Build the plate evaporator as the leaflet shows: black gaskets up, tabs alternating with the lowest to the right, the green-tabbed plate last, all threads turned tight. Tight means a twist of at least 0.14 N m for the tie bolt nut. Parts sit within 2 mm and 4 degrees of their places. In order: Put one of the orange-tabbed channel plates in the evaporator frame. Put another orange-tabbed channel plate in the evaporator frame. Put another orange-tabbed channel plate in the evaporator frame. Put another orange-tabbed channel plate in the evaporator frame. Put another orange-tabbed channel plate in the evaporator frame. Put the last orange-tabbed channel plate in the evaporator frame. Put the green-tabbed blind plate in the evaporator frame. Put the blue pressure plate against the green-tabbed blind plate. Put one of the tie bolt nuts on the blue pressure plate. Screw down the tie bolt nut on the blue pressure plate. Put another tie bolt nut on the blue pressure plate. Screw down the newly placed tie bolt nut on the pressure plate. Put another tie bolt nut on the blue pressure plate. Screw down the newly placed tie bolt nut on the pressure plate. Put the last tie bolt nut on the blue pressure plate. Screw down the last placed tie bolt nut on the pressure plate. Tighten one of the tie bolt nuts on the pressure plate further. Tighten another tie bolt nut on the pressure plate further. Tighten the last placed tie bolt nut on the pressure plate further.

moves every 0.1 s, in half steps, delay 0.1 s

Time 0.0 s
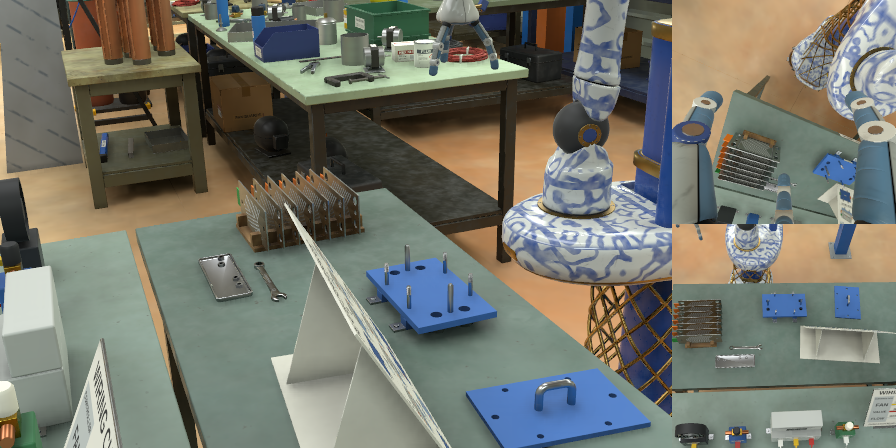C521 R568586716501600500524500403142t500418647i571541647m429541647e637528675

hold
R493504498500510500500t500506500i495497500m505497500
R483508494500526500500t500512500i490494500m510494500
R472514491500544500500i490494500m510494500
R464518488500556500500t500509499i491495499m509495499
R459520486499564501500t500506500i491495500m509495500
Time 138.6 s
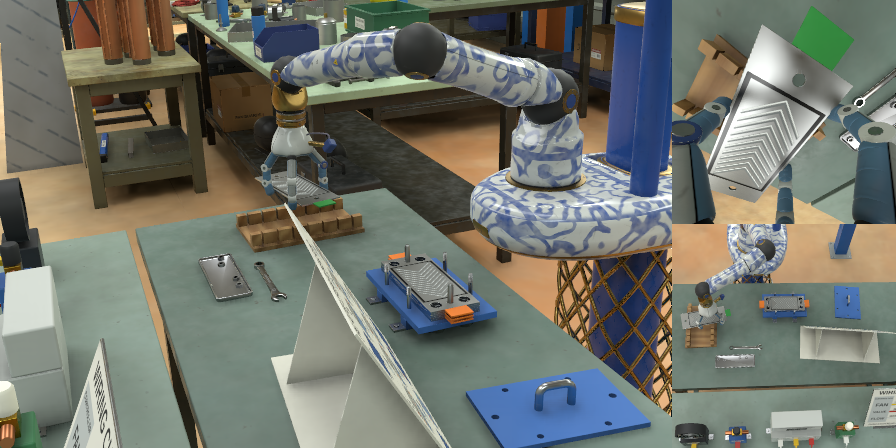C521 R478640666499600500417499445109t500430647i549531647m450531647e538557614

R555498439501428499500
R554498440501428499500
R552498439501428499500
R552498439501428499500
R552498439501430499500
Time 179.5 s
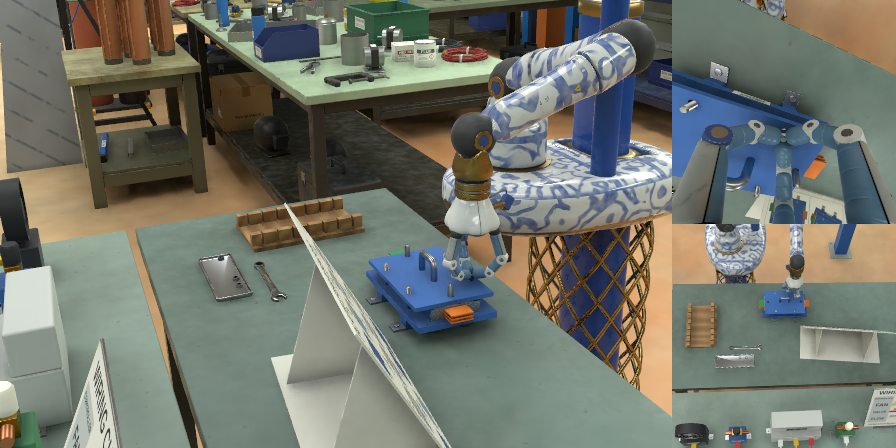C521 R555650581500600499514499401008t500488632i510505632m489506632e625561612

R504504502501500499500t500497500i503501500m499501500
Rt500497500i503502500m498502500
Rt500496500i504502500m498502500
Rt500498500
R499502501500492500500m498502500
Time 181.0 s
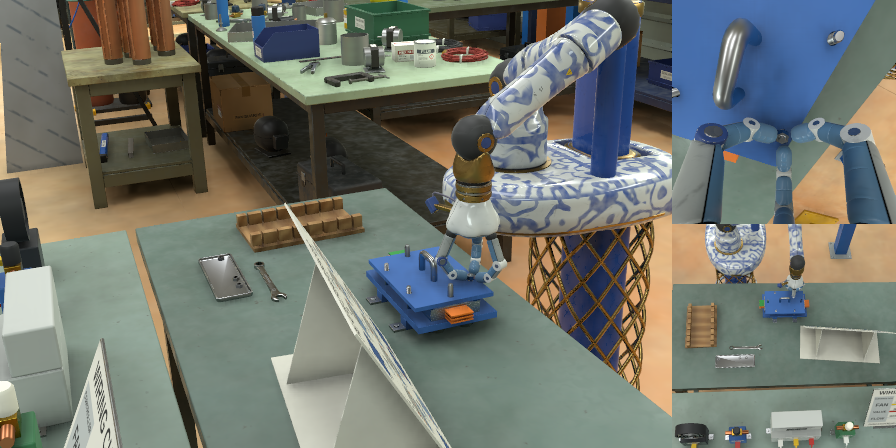C521 R556651581501600501591499541019t500483632i515509633m485509633e617548616

R499498501500382503500
R500500500500380503500
R499500501501380501500
R499498499501382501500e471474511
R500498500501382501500
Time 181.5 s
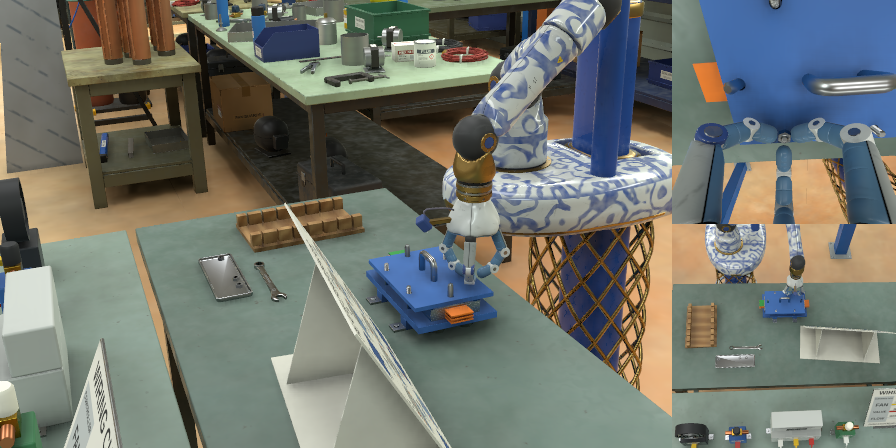C521 R556651581500600501516499599019t500483632i515509633m485509633e611542618

R500500500501382501500
R499500501500382500500
R499498501500382500500
R500498500500380503500e467480515
R500498500500382503500
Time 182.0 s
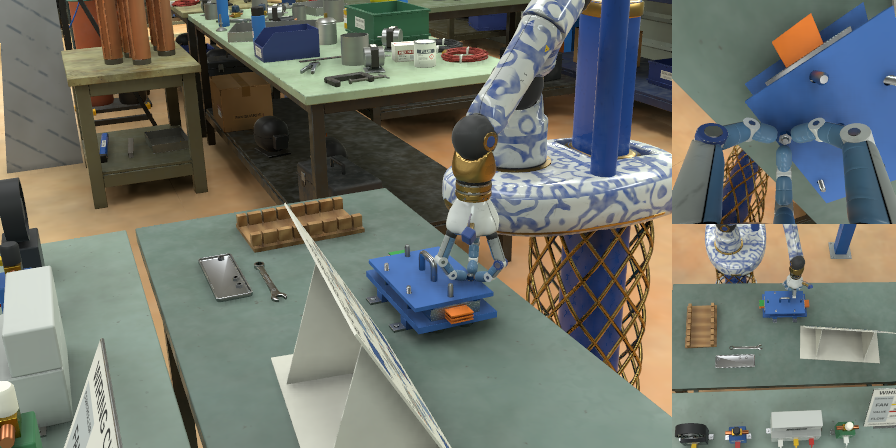C521 R555651581499600500414499551019t500483632i515509633m485509633e600534622

R500500500501382501500
R499500501501382501500t500502501i497498500m503499500
R500498500501380501500t500505501i496497500m505497500
R500498500501388501500t500505500i496497500
R500500500500430500500t500505500i495497500m505497500
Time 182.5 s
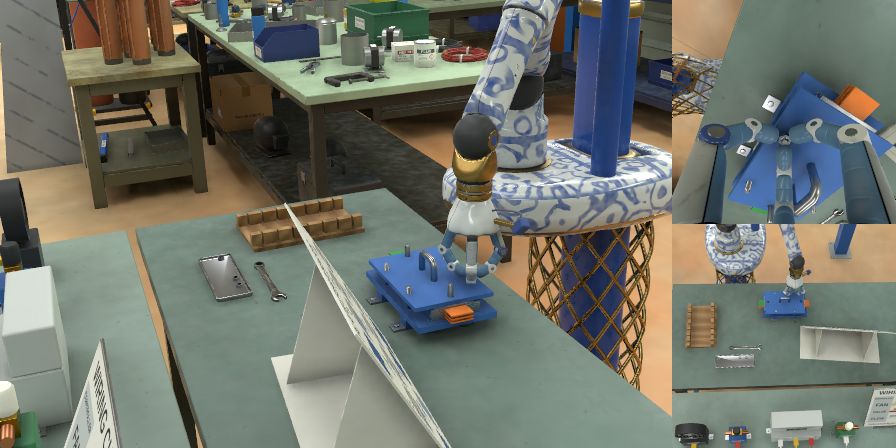C521 R556651581499600500410499457013t500486633i512507633m487507633e592530626

R500500500501472499500t500505500i495497500m500500499
Rt500500499i499499499m502499499
Rt500503497i495497496m506497496
R500502500500510500500
R500502500499550499500t500504497m507496496e523506492
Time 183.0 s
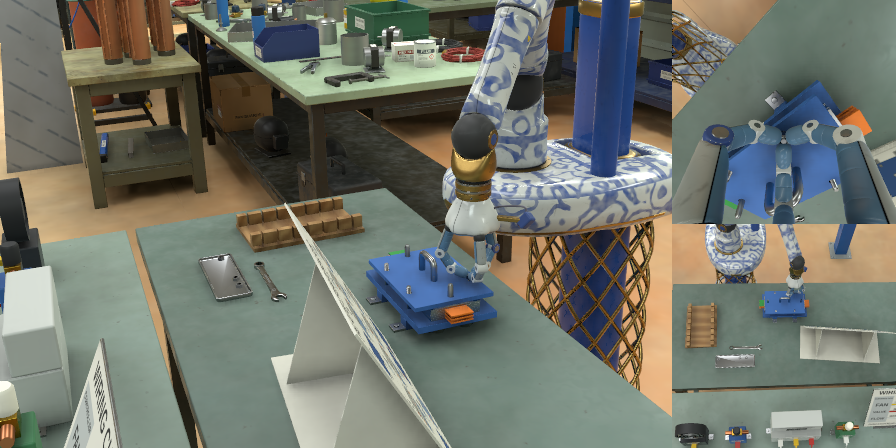C521 R555651581500600500420500440008t500488632i510505633m489506633e589529627

R501502501499594499500t500504498
R501502501499616499500i495497497
R501502501499620499500
R501502501500620497500
R501502501500622497500
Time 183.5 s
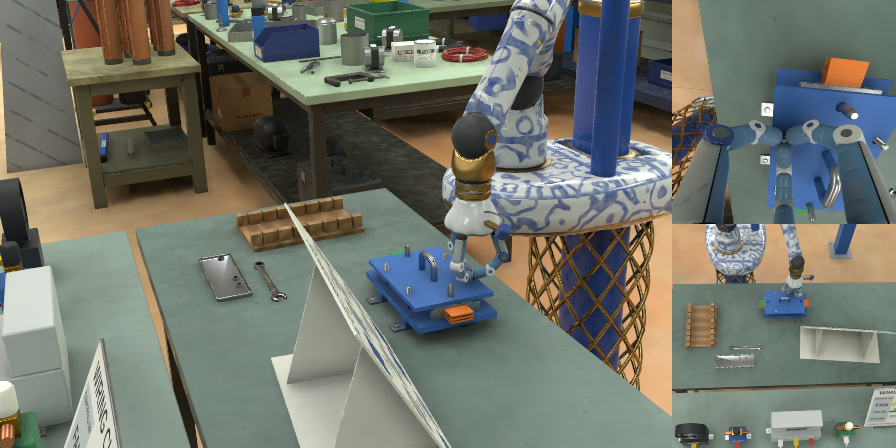C521 R555651581500600500405500531008t500489632i510506633m489506633e598533623

R503504500499622499500i494497496
R503504500500622500500t500504498i493496495m507496496e546528481
R503504500499620499500
R503504500499620499500t500505497i491496494m508495495
R504504502500622497500i490495493m508494494
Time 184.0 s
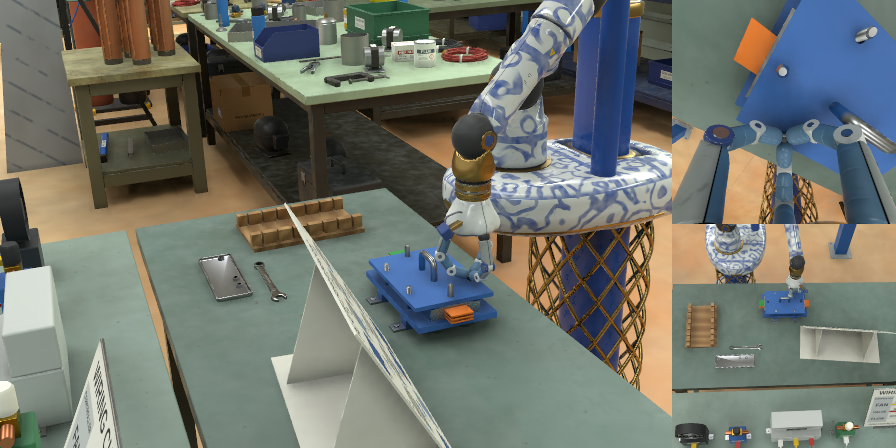C521 R555651581500600500473500596008t500489632i510506633m490506633e606537620

R504504502500622497500t500506497m509494494e539536482
R504504502499622499500t500507496i489495492m510494493
R506504500500620500500
R506504500500620497500t500508495i487494491m511493492
R506504500500620497500
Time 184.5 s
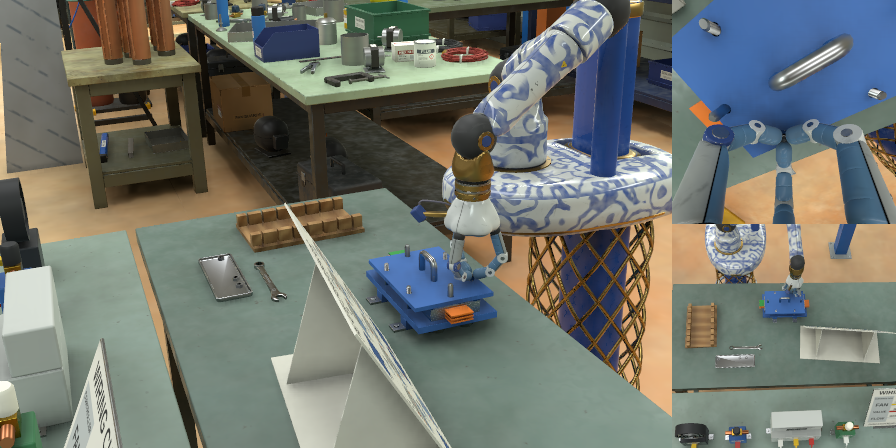C521 R555651581500600500580500560007t500489633i510505633m490506633e616546616

R506504500500622497500t500509494i486493490m512492490e529538487
R506504500500622497500
R504504499499622499500t500511493i485493488m514492489
R504506499499620499500
R506506500500622497500t500512492i484493487m515492488e521536491
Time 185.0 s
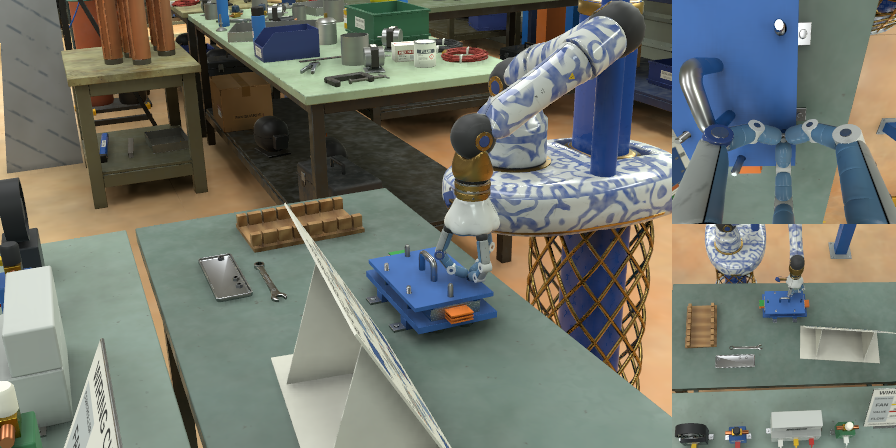C521 R555651581500600500594500466007t500488633i510505633m490505633e621553614

R506506500500620497500i483492486m516491487
R506506500499620499500
R506506500499612499500t500510494i486493490m513493490e517530495
R506506500500572497500t500503498i495498497m505497497
R506506500500530497500t500499500i501500500m499500500
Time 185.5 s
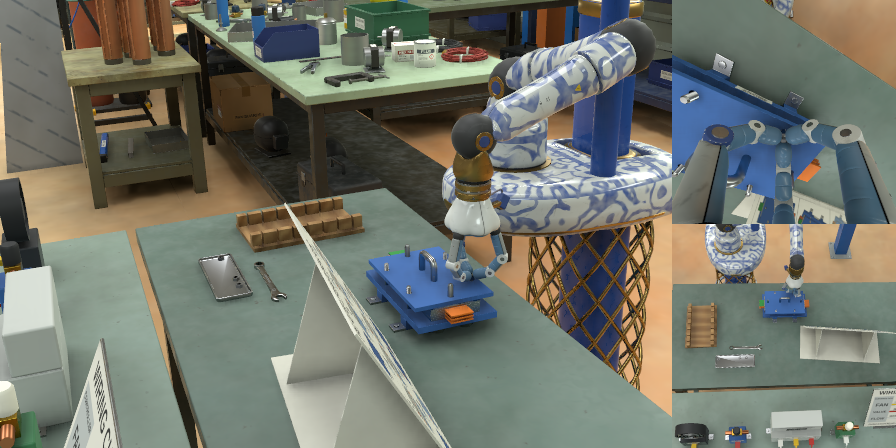C521 R555651581500600500517500401007t500488633i510505633m489505633e625561612

Rt500498500i502501500
Rt500497500i503501500m499501500
R503504500t500497500i503502500m498502500
Rt500495500i504502500m497503501
Rt500497500m497503501
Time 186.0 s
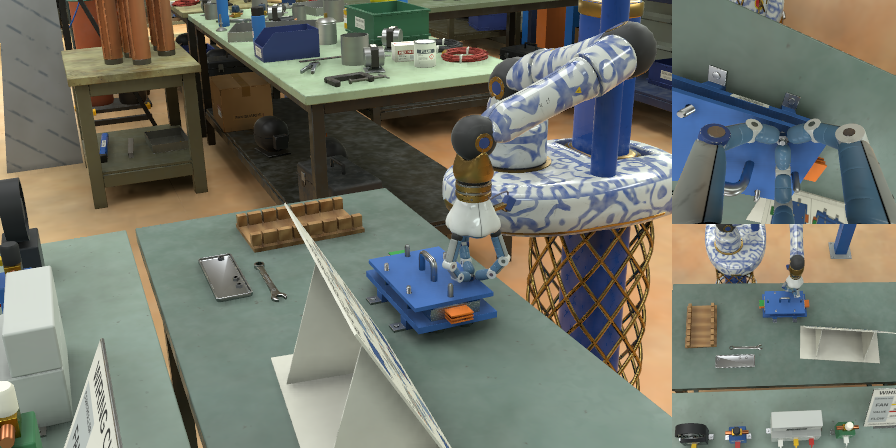C521 R556651581501600500514500401015t500484632i513507633m486507633e625562612

hold
hold
R500498500499492501500i501501500
R500500500499452501500m501500499
R500500500501408501500i500501500
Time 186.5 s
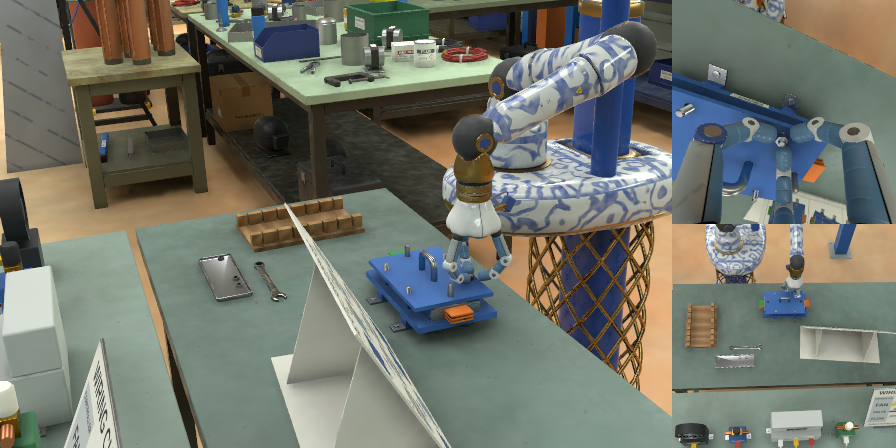C521 R556651581500600499528499404019t500482632i515508633m484509633e625560612

R499500501501388501500e487478504
R499498499501382501500
R500498500501382501500
R500498500501380501500
R500500500500382503500e486474508
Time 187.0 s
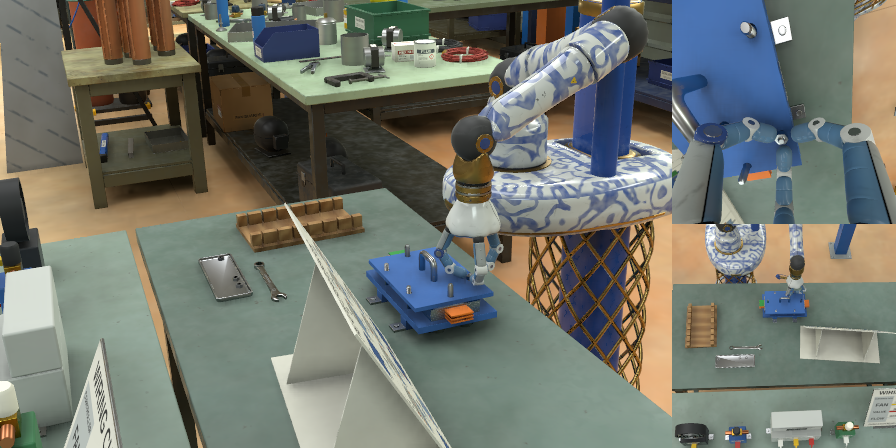C521 R556651581501600500598499478019t500482632i515509633m485509633e620553614

R500500500500382503500
R499498501501380501500
R500498500501380501500
R500498500500380503500e477472511
R500498500500382503500
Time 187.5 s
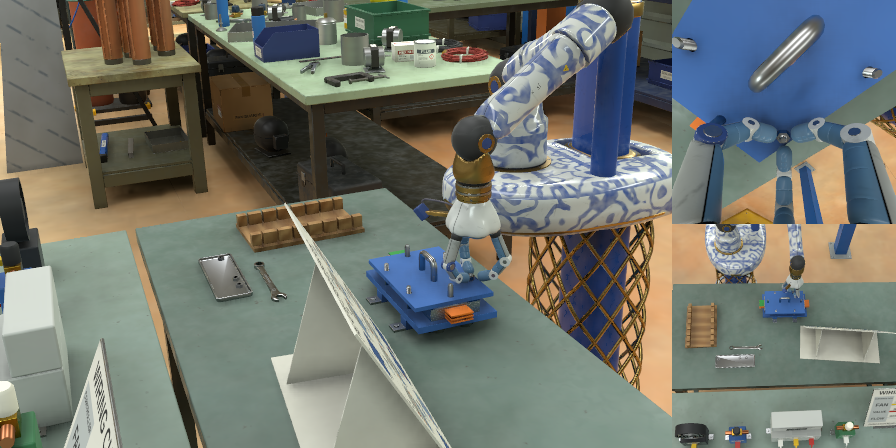C521 R556651581500600501573499569019t500482632i515509633m485509633e616547616

R499500501501382501500
R499500501501382501500
R500498500501382501500
R500498500501380501500e470476512
R500498500501382501500
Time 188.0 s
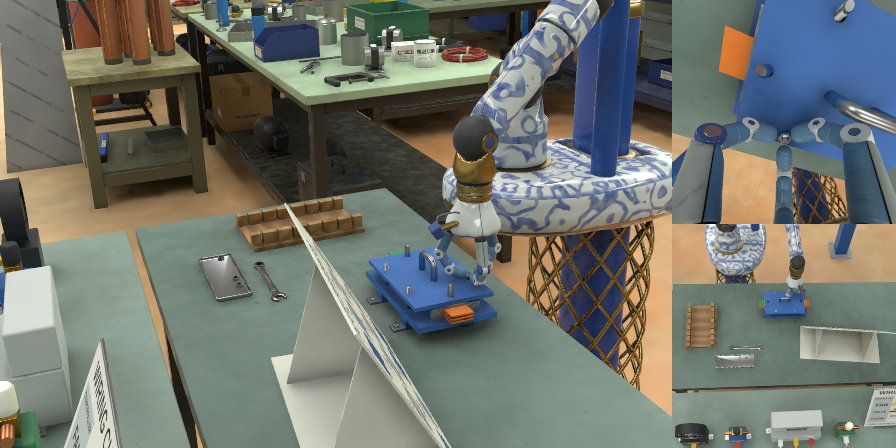C521 R556651581500600501473499596019t500482632i515509633m485509633e608539619

R500500500500382500500
R500500500500382500500
R497498500500382503500
R499498501500382503500
R500500500501382501500t500503500i497498500m502498500e466486513
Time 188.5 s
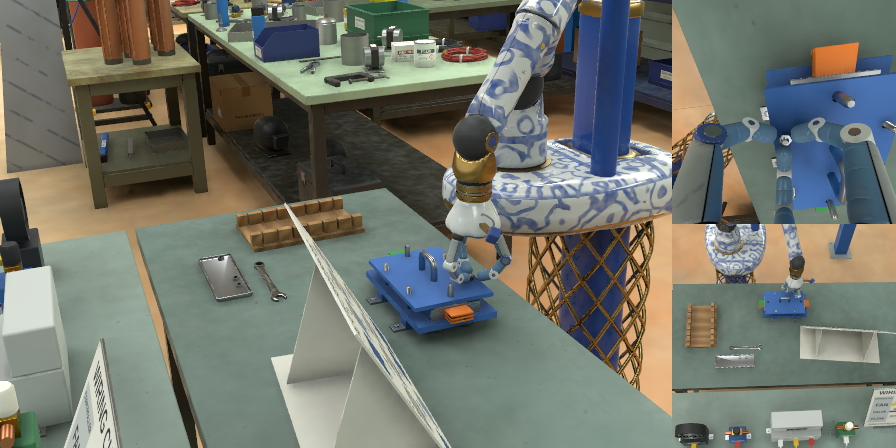C521 R556651581499600500401499510019t500482632i515509633m485509633e596532624

R500500500501380501500t500505500i495497500m504497500
R500500500501386501500m504497500
R500498500500426500500t500504500i495497500m502499500
Rt500504500i495497499m500501499
R500500500t500504500i500500499
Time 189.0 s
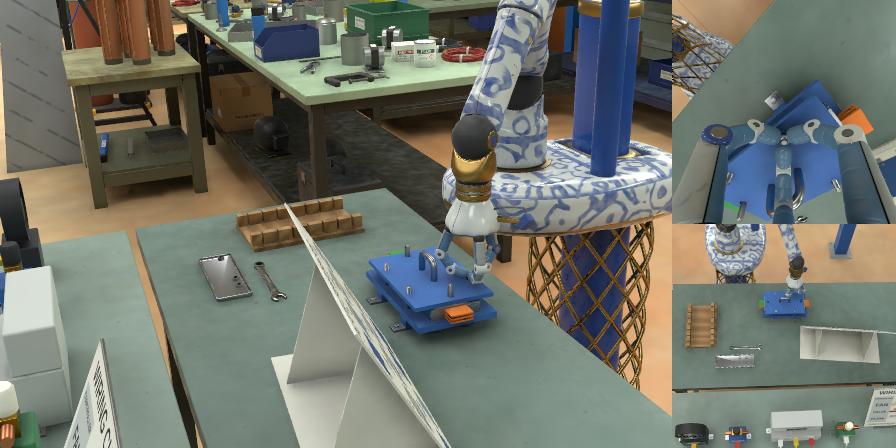C521 R556651581500600499421499438010t500488632i510506633m487507633e590530626

Rt500504497i493496494m509495495
R499500501500508500500t500507493i488493489m514492490
R500500500500548500500t500504496i491495494m509494495
R500502500500592497500i492496495m508496496
R501502501500616497500i491496494m508496495e541516483
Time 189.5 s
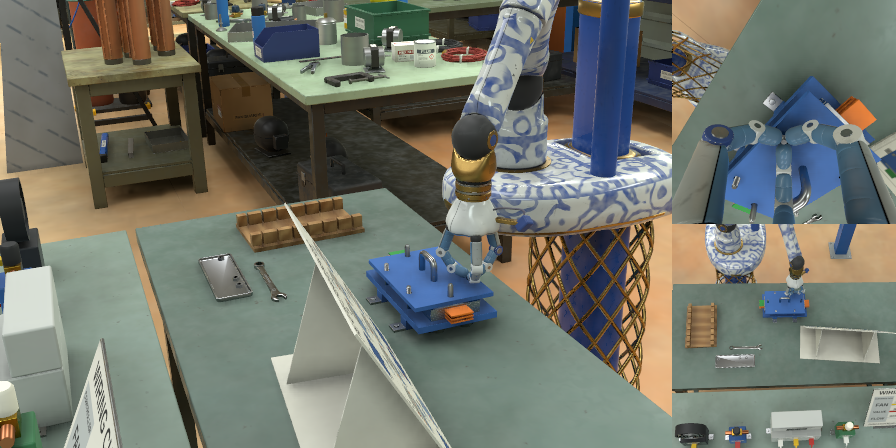C521 R555651581500600500405500467008t500489632i510505632m489506632e592531625

R501502501499622499500t500505496i491495494m509495494
R501502501499620499500t500506496i490494493
R501502501499620499500m510494493
R503502500500618497500t500507495i489494491m511494492
R504502502500620497500i488493491
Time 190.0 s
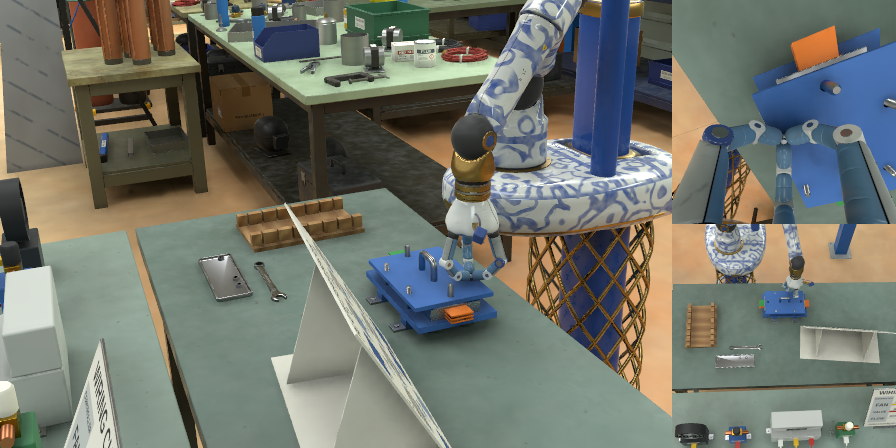C521 R555651581500600500428500569008t500489632i510505632m489506632e602535621

R504502502499620499500t500508494i487493490m512493491e544530483
R504502502500620500500
R504502502501618499500t500509493i486492489m513493490
R506504500500620497500i485492488m514492489
R506504500499620499500
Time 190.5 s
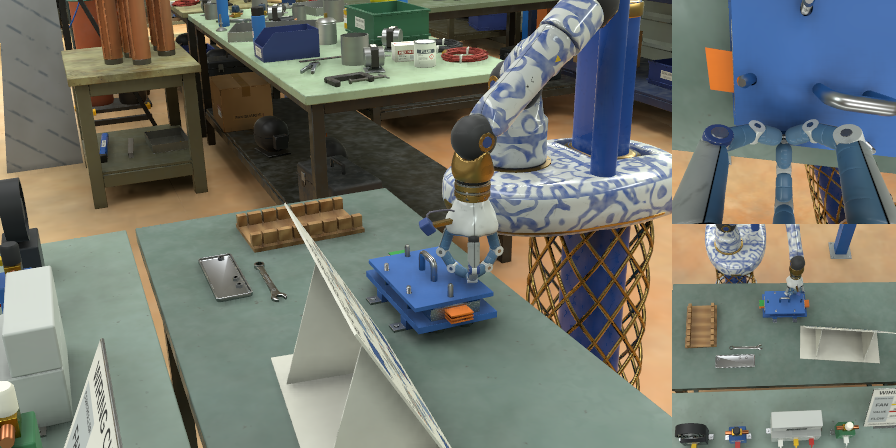C521 R555651581500600501528499596008t500489632i510505632m489506632e611543617

R506504500499620499500t500511492i484491487m515492488e534534487
R506504500500620497500
R506504500500620497500t500512491i483491486m516492486
R506504500499620499500
R504504499499618499500t500513490i482490485m517491485e527536491
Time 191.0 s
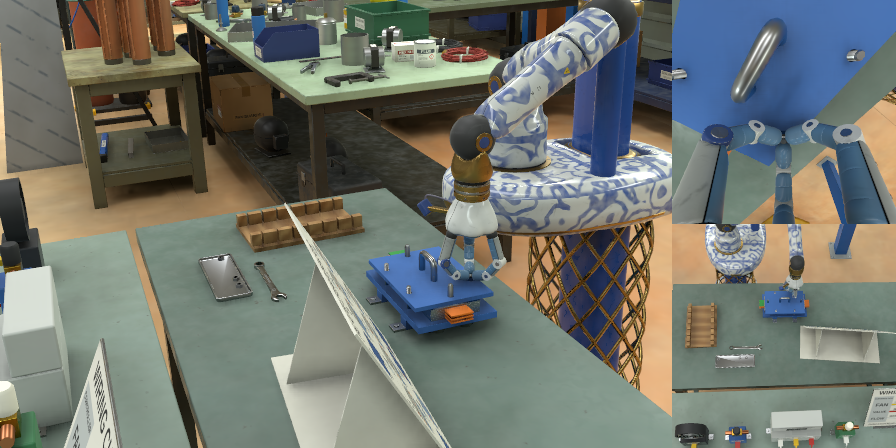C521 R555651581500600500598500519008t500488632i510505632m489506632e618550615

R504504499500618497500i481490484m518491484
R504504499500620497500
R504504499500620497500t500514489i480489483m519490483
R504504499499620499500e520532492
R506504500499620499500
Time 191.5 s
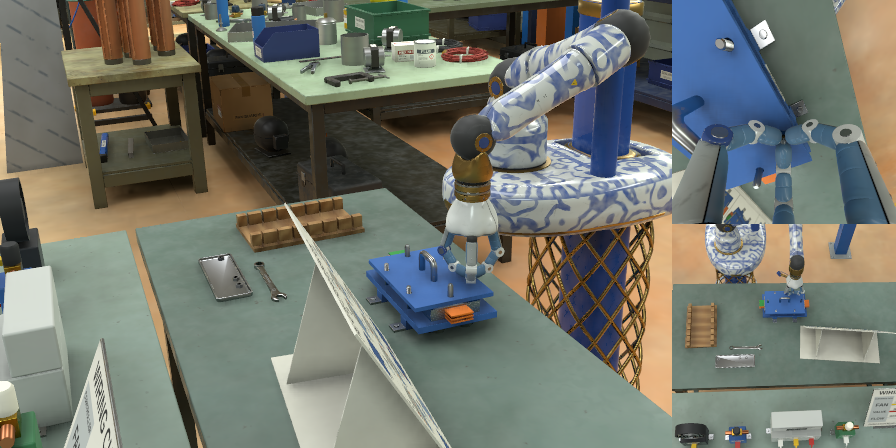C521 R555651581500600500571500429008t500488632i510505632m489506632e623556613

R506504500499610499500t500511492i485491488m515492488
R504504499500570497500t500504497i494497496m506497496
R504504499500528497500t500499500i501500500m499500500
Rt500498500i501501500m499501500
R504504502500500500500t500498500i502501500m498501500
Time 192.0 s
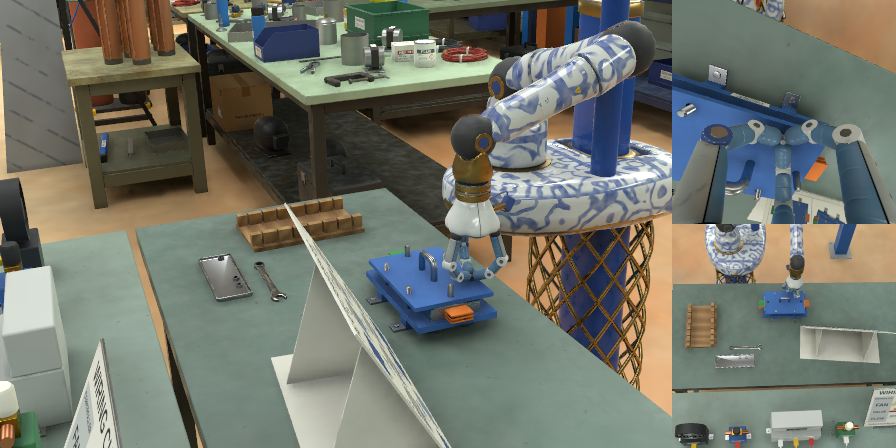C521 R555651581501600500513500401009t500487632i510505632m488506632e625561612

Rt500497500i503502500m498502500
Rt500496500i504502500m497502500
R500502500t500498500m498503501
R500500500500492500500e503504500
R500500500500452500500i502501500m500501500e499496501
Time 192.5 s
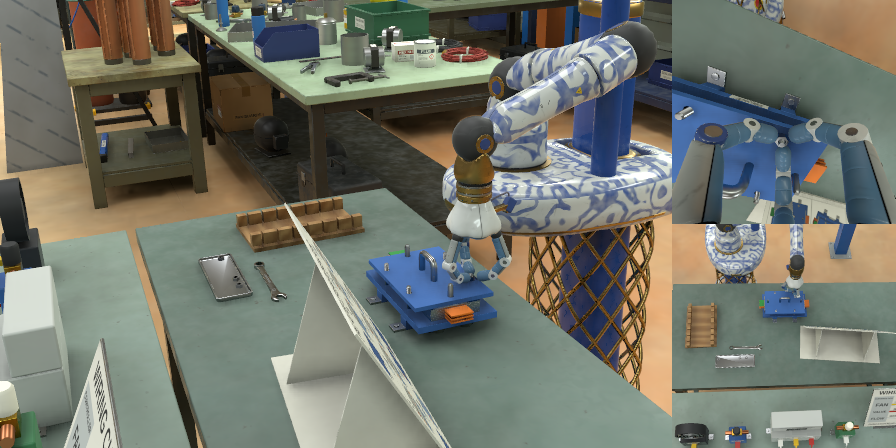C521 R556652581500600500516500401017t500484632i514507632m485509632e625562612

R500500500501408501500i501501500
R497498500501384501500
R499498501501382501500t500499500e486474505
R500500500500382500500
R500500500499382501500
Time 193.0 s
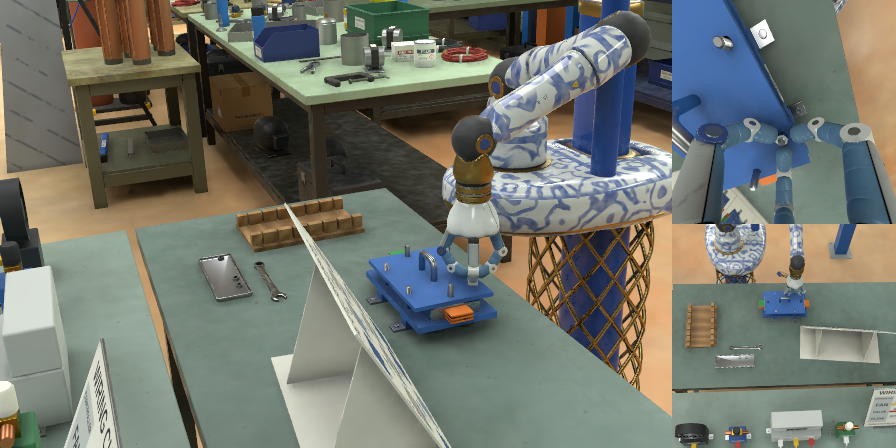C521 R556652581501600500590499457018t500483632i515508632m485509632e622556613

R500500500500380503500e484472510
R500498500500382503500t500500501
R500498500501382501500
R499498501501382501500e480472508
R499500501500380503500
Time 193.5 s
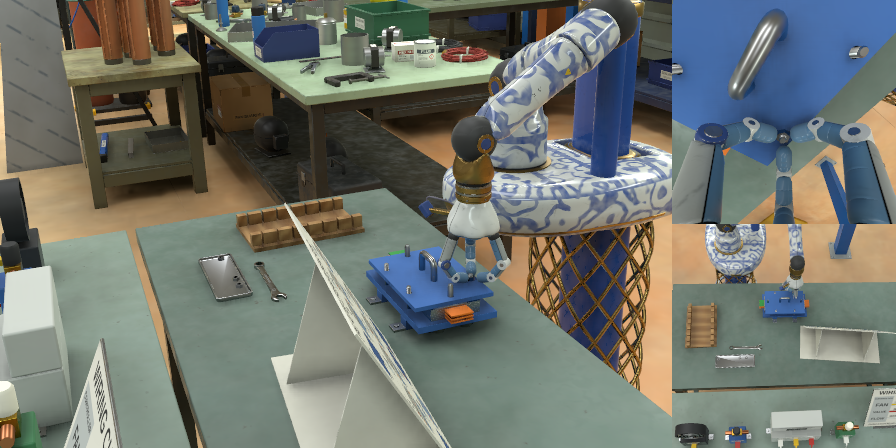C521 R555652581501600500580499560018t500483633i515508632m485509632e616548615

R500500500500382503500
R500498500501382501500
R500498500501380501500
R500498500500380503500e471474513
R500498500500382503500
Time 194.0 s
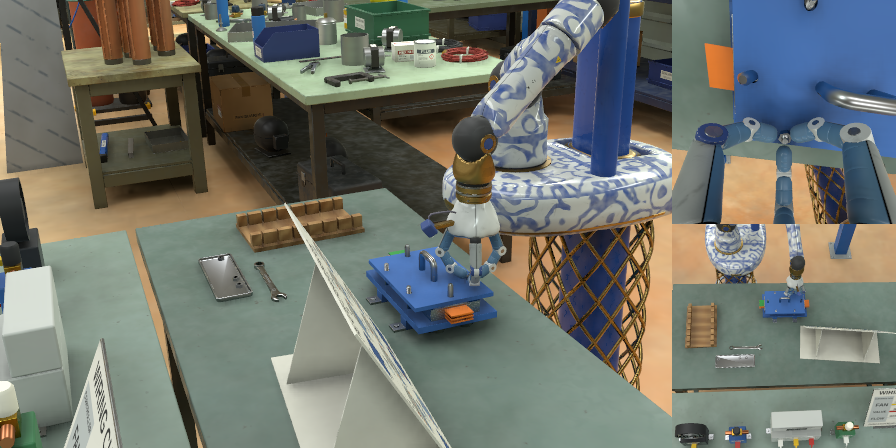C521 R556652581500600500483500599018t500483633i515508632m485509632e609540619

R500500500501382501500
R499500501501382501500
R499500501501382501500
R500498500501382501500
R500498500501382501500e466482513
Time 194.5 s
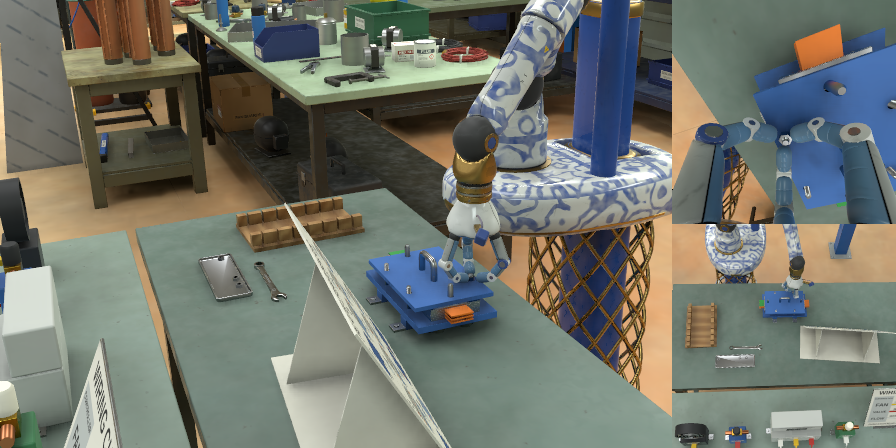C521 R556652581499600500409499541018t500483633i515508632m485509632e601535622

R499498501500382500500t500503500i498499500m502499501
R499500501501382501500t500505500i496498500m504498501
R499500499501388501500t500505500i496498500
R500500500500428500500t500505500i496498500m505497500
R500498500500472500500t500500499i496498500m500500499
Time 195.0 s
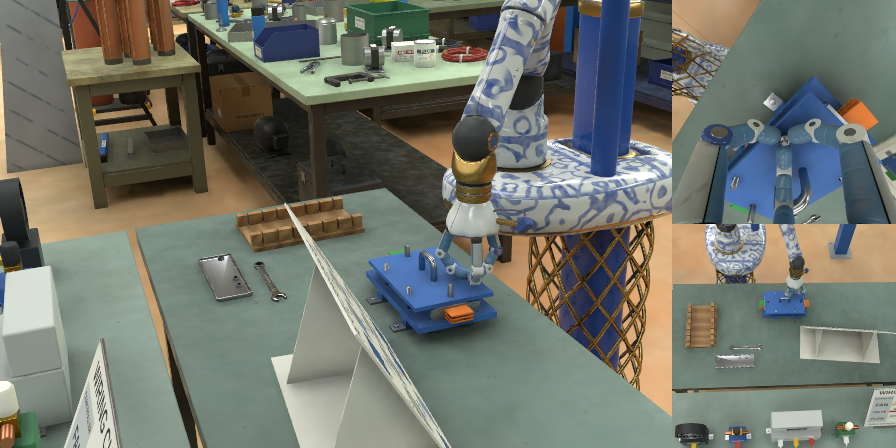C521 R556652581500600500420500440010t500488633i511506633m488507634e590530626

Rt500499499i496498500m500500499
Rt500504498i496498497m506497496
R500500500500510500500t500507496i493496494m509495494
R500500503499548499500t500504498i496498496m506496496
R501502501499590499500m505497497e533512488
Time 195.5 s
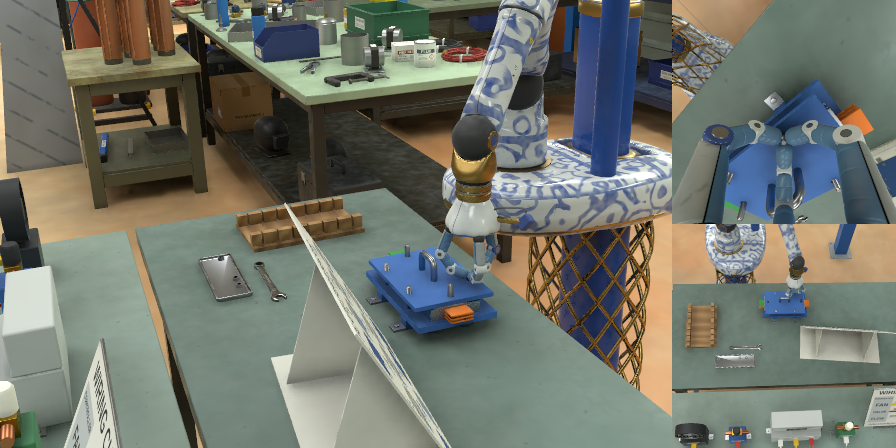C521 R555651581500600499414499450008t500489632i510505632m489507632e591530626

R501502501500612497500t500504498m506496497
R501502501500616497500i495497496m506495496
R501502501499616499500t500504498i494496496m507495496
R501502501499616499500t500505497i493496495m507494495
R501502501499616499500i492495494m508494494e544526483
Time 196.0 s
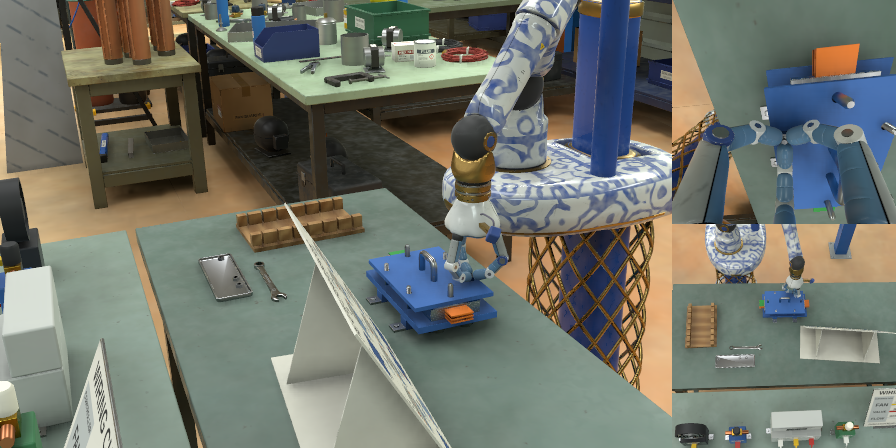C521 R555651581500600500408500539008t500489632i510506632m490507632e598533623

R503502500499616499500t500506496i491495493
R503502500500616500500t500507496i490495493m509493493
R503502500500616497500
R504502502500618497500t500508495i489494492m510493492
R504502502499618499500i488494491m511492491
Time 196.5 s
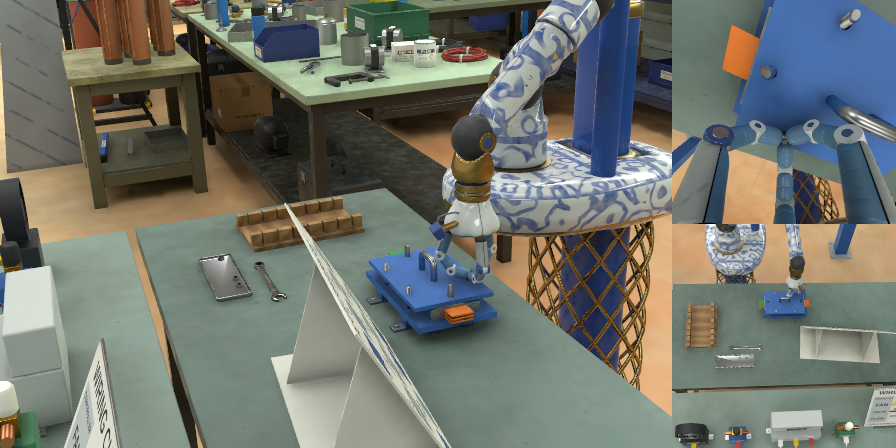C521 R555651581500600500500500600008t500489632i510506633m490507632e610541618

R504502502500616500500e536534485
R504502502500614497500t500509493i487493490m512492490
R506504500500616497500
R506504500499618499500t500511493i486493489m513491489
R506502500500616500500t500511492i485493488m514491488e529536489
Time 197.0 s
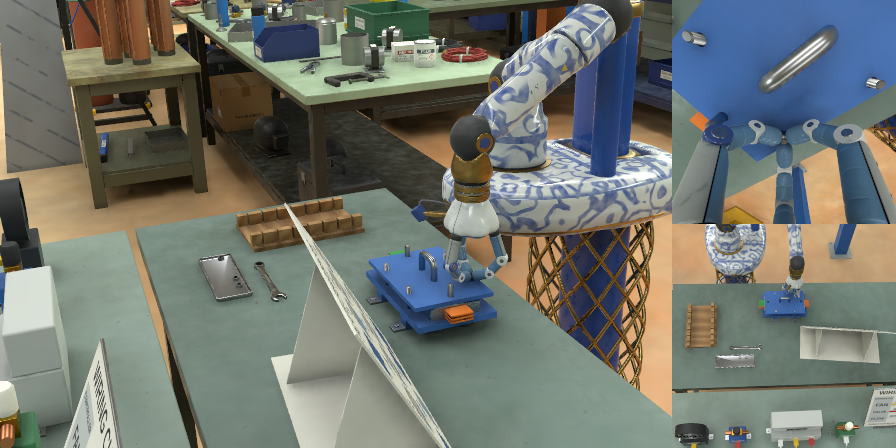C521 R555651581500600500587500550008t500488632i510505632m490506632e617548615

R506502500500616497500
R506504500500616497500t500513491i484492487m515491487
R506504500499616499500e521532491
R506502500499616499500i483492486m517490486
R506502500500616497500t500514490i482491485m517490485
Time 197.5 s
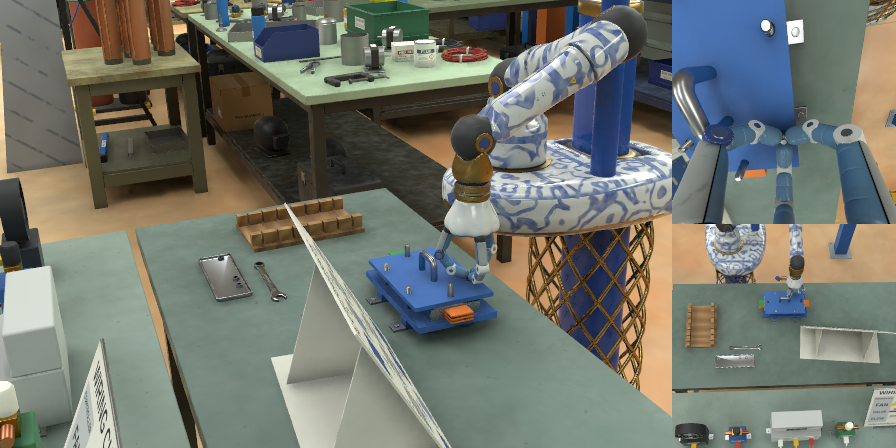C521 R555651581500600500586500449007t500488632i510505632m490506633e623556613

R506504500500616497500t500515489m518490484e516530493
R506504500499616499500i481490484m519489483
R506504500499616499500e517530495
R506504500497608497500t500512491i485492487m515491487
R506504500499570499500t500504497i494497496m506497496
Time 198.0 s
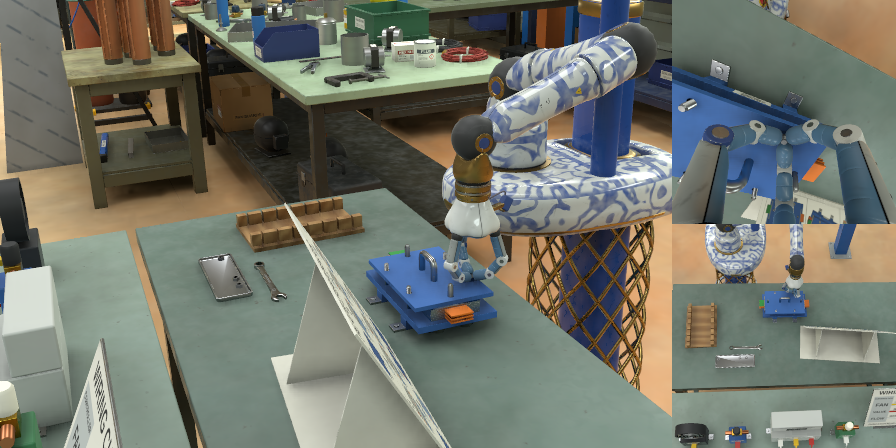C521 R555651581500600500500500400007t500489632i510505633m490507633e626563612

R506504500499528499500t500499500i501500500m499500500
Rt500498500
R504502499501500499500t500497500i503501500m499501500
R503502500t500497500i503502500m498501500
Rt500496500i504502500m498503500
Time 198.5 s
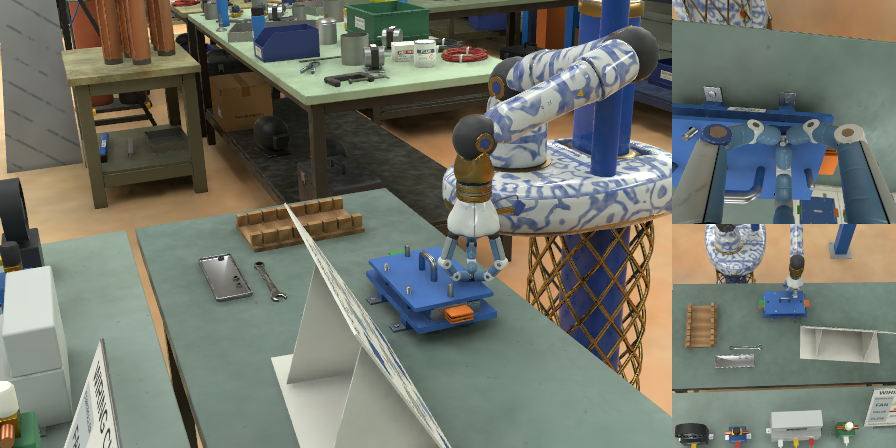C521 R556651581500600500488500401012t500486632i512506632m487507632e626563612

Ri503502500m497503500
hold
hold
R500500500500492500500m500499500
R500500500500452500500e499494501
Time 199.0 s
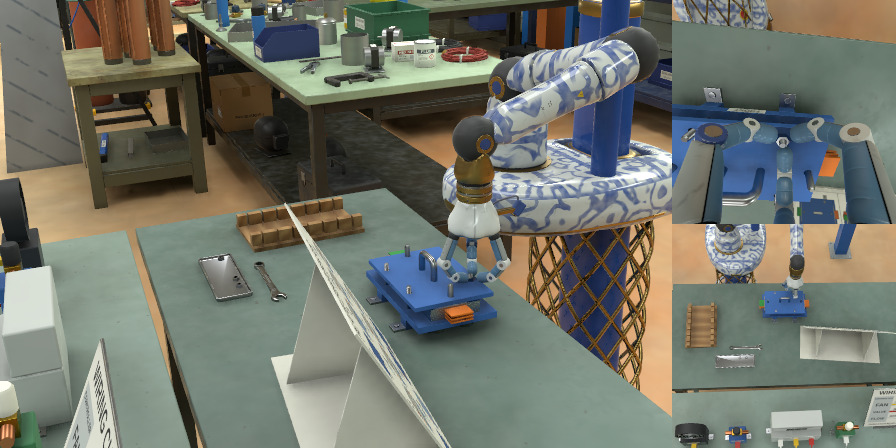C521 R556652581500600500490500401019t500483632i515508632m484510632e626563612

R500500500500408500500
R499500501501384501500
R497498500500380503500e489476505
R500498500501380501500
R500498500501382501500
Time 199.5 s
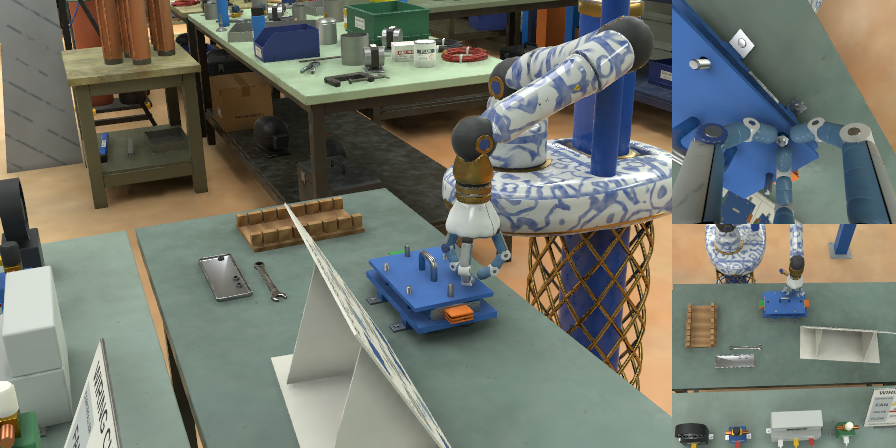C521 R556652581500600500576500435018t500483632i515508632m485509632e623558613

R500500500501380501500e484472507
R500500500501382501500
R500498500500382503500
R500498500500382503500e481472509
R500498500501382501500
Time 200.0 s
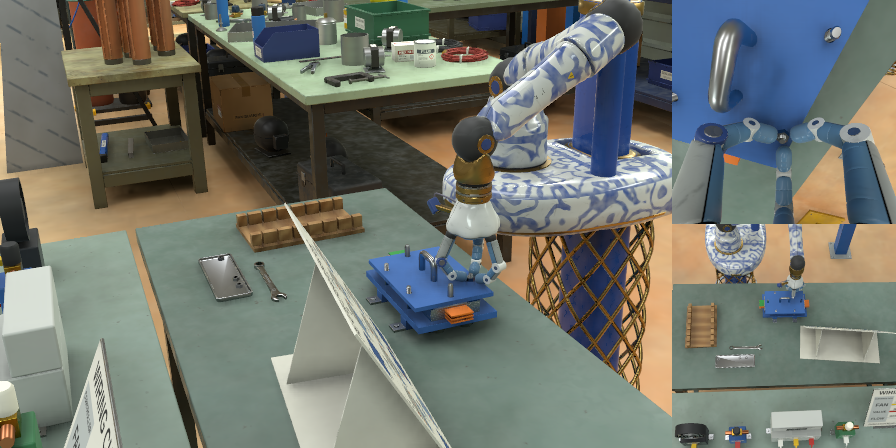C521 R555652581500600500593500538018t500483632i515508632m485509632e618550615

R500500500501380501500
R499498501501382501500e474472511
R500498500501382501500
R500498500501382501500
R500500500500380500500
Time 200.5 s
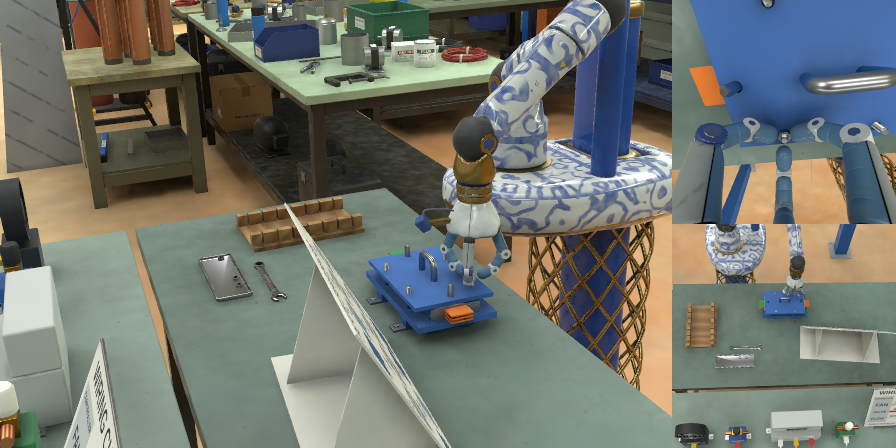C521 R556652581500600501509499600018t500483632i515508632m485509632e611542618

R499500501499382501500e470474512
R499498501500380503500
R500498500501382501500
R500500500501380501500
R497500500501382501500
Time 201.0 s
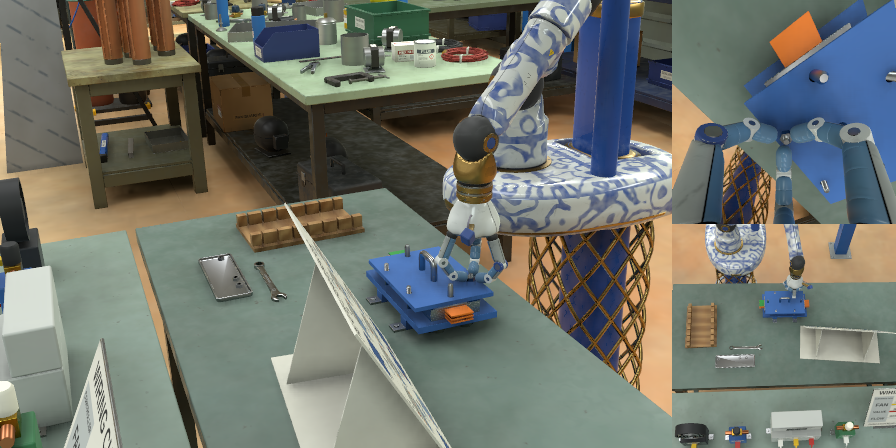C521 R556652581500600500416499554018t500483632i515508632m485509632e602535621

R499498501501382501500
R500498500501380501500
R500498500500390500500
R500498500500430500500e481492507
R500500500500474500500
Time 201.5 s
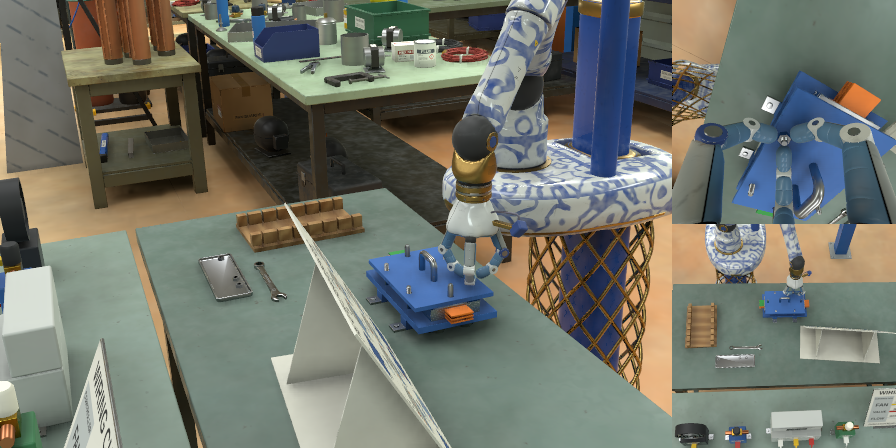C521 R555651581500600500407500463018t500483632i515508632m485509632e593531625

hold
hold
hold
R499502501
R499504501
R500506500
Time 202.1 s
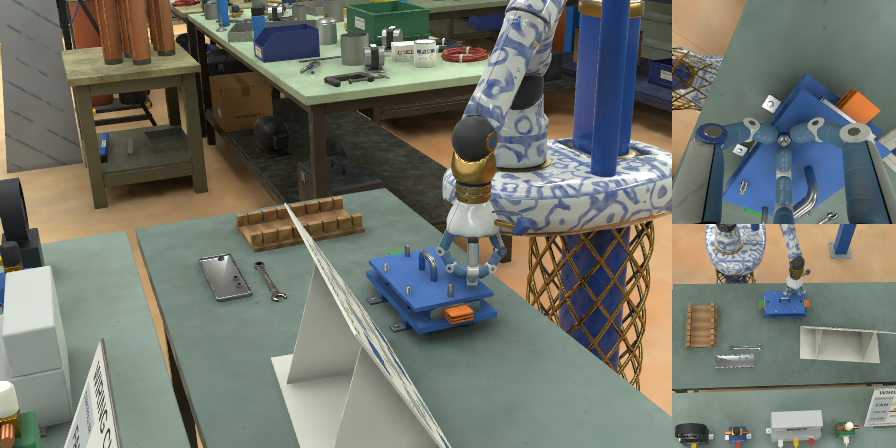C521 R555652581500600500408500461018t500483632i515508632m485509632e593531624

R501506501
R500504500
R500500500t500500501
Rm500500501
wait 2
R500500500t500499501
hold
Rt500504500i496498500m504498500
Rt500505500
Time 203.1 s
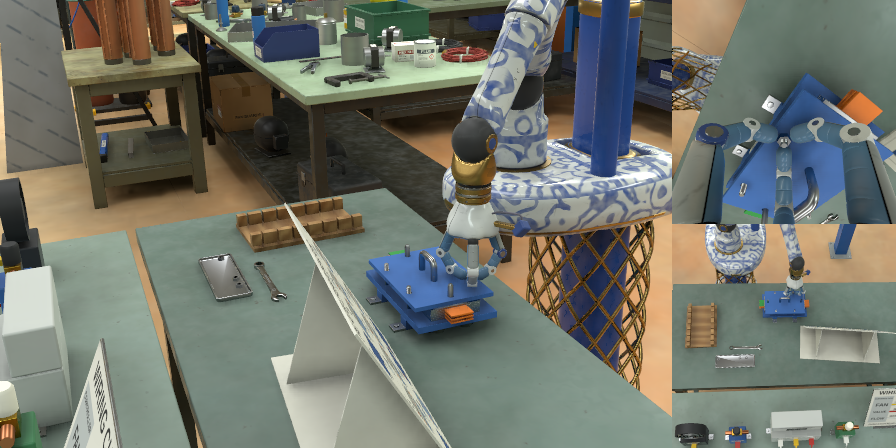C521 R556652581500600500408500461018t500483633i515508632m485509633e593532624

Ri496498500m504497500
Rt500504500i496498500m500499500
Rt500501499i498499499m502499499
Rt500506495i491495493m510494493
Rt500512491i484491486m517490486
Rt500511492
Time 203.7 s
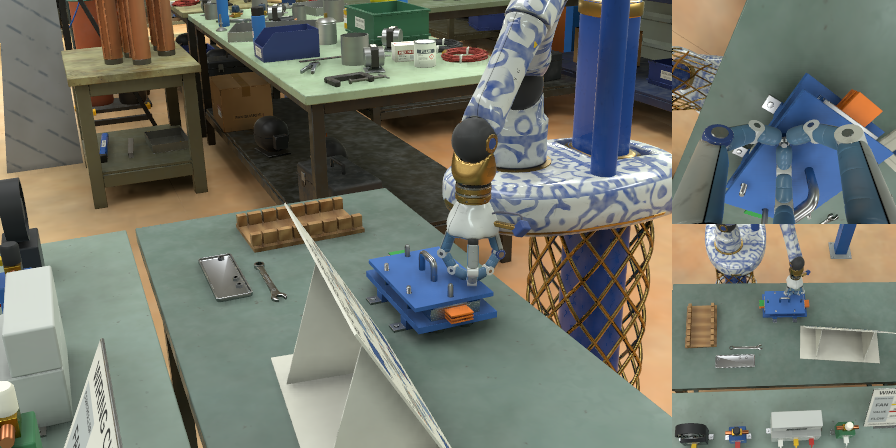C521 R555652581500600500408500461008t500489631i510506632m489507632e593532624

Rt500509494i487493490m514492489
hold
hold
R500500500500542500500
R500500500499584499500
R501500501499602499500t500510493i486492489m515491488
